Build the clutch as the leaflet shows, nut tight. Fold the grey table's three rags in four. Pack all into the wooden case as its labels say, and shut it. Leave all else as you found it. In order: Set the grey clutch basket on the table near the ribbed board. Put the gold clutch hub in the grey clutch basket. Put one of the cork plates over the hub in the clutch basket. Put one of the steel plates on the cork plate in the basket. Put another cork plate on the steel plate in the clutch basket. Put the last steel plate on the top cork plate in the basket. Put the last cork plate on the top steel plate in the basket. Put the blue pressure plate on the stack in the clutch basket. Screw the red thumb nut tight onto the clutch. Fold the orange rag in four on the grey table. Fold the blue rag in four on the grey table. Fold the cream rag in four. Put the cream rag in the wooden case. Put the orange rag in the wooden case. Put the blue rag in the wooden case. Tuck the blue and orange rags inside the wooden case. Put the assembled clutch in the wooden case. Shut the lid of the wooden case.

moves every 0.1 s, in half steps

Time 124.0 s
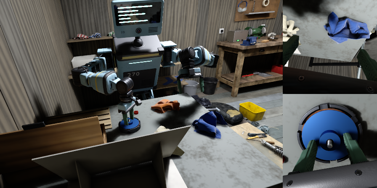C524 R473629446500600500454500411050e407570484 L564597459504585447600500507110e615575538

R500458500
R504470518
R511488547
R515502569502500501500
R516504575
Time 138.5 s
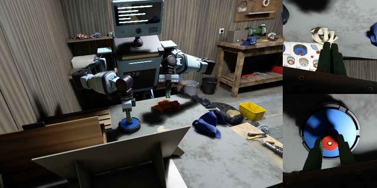C524 R473627446500600500493500600027e407576484 L529604463487574434598501482000e606583529

L422518510487518502500
L422518510490518501500
L421518507489516503500
L425526500489516503500
L425532491491518504500
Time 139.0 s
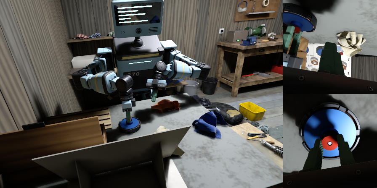C524 R473627446500600500493500600027e407576484 L509610464475567430594500467000e596589523

L428534486491518504500
L428536486491518504500
L428536486491518504500
L428534486491518504500
L430532487491516504500
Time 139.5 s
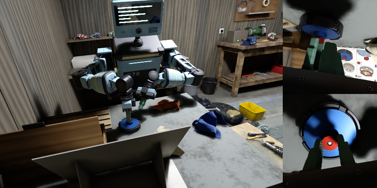C524 R473627446500600500493500600027e407576484 L489620460461560430587500452000e585596519

L434532487493516505500
L458522493495510504500
L488508498
hold
hold
hold
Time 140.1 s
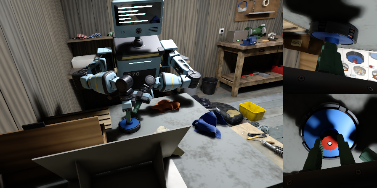C524 R473627446500600500493500600027e407576484 L482624459456557431585500447000e579600518

L500506491
L501512485500502500500
L501516482
L502514483
L501510489
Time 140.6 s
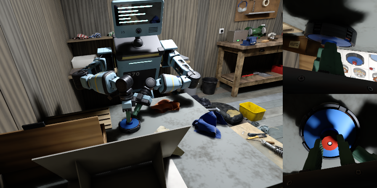C524 R473627446500600500493500600027e407576484 L482626456456557431584500446000e579600518

hold
L500500500
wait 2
L500502500
L498504499
L498506499
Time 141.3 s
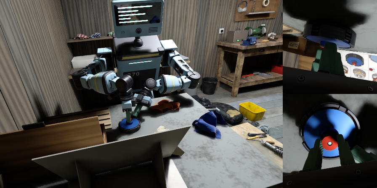C524 R473627446500600500493500600027e407576484 L482627455456557431584500446000e579601518

L500506500
L500508500
L501508498
L500506500
L500506500
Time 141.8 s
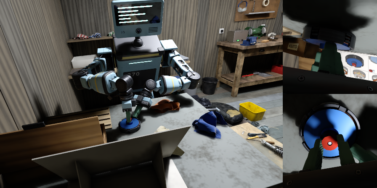C524 R473627446500600500493500600027e407576484 L482629455456557431584500446000e579601518

L500506500
L500506500
L500506500500498500500
R500500500500500500500 L500500500500500500500
hold
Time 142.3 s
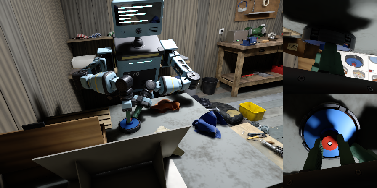C524 R473627446500600500494500600027e407576484 L482629455456557431584500446000e579602519

hold
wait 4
L500504500
L500510500
L500516500
L500520500
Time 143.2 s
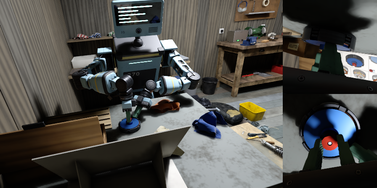C524 R473627446500600500494500600027e407576484 L482629455455556431584500446000e579602519

L502522501
L502524501504498497500
L502526501
hold
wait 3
R500500500500500500504
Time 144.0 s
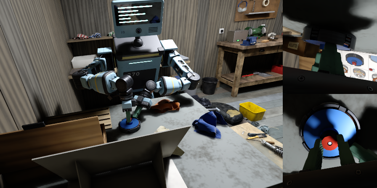C524 R473627446500600500494500600027e407576484 L482629455455555429584500446000e579603519

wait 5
R501502498500500500515
hold
hold
hold
hold
R498500499
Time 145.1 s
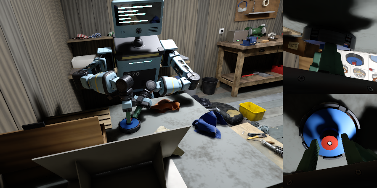C524 R473627446500600500494500600042e407576484 L482629455455555429584500446000e579603519

hold
R499500497
hold
R501502498500488500500
R501502498500450500500
R499502497500416500500
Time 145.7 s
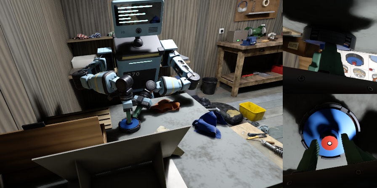C524 R473627446500600500478500598042e407576484 L482629455455555429584500446000e579603519

R499502497500402500500
R499500497500400500500
R501500498500400500500
R501502498500400500500
R501502498500400500500
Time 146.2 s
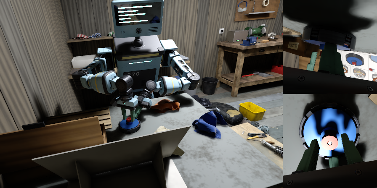C524 R473627446500600500409500542042e407576484 L482629455455555429584500446000e579603519

R501502498500398500500 L502526501
R499500497500400500500
R498500499498400499500
R498502499498400499500
R499502497500400500500
